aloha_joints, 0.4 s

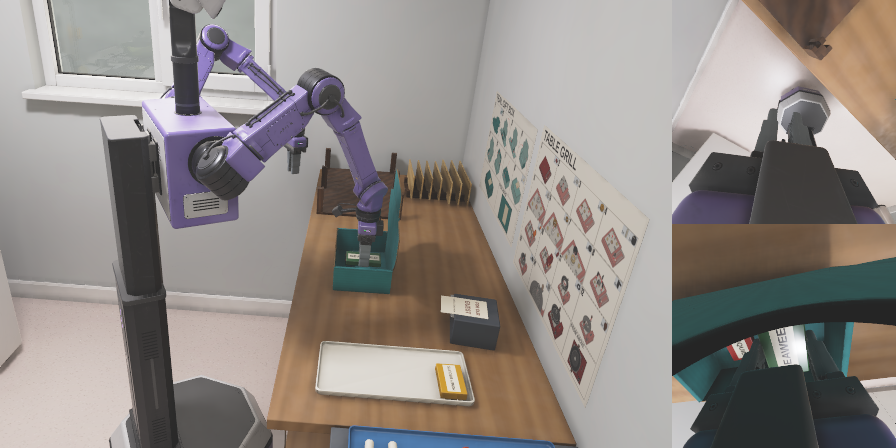R joints 132 0 5 105 1 -33 48, 483 -210 70, -1 0 -100, -48 -88 0, 58. L joints 147 35 15 113 -35 -59 50, 463 279 169, -1 0 -100, 3 -100 0, 20. Torso joints 793. Base. Camera -248 -1392 835, 43 79 -43, 89 -45 6
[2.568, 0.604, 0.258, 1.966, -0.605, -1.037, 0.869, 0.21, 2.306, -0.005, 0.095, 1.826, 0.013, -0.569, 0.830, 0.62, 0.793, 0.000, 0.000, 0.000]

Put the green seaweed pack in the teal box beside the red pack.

[2.569, 0.605, 0.257, 1.966, -0.605, -1.037, 0.869, 0.21, 2.166, -0.024, 0.081, 1.766, -0.010, -0.467, 0.803, 0.55, 0.793, 0.000, 0.000, 0.000]
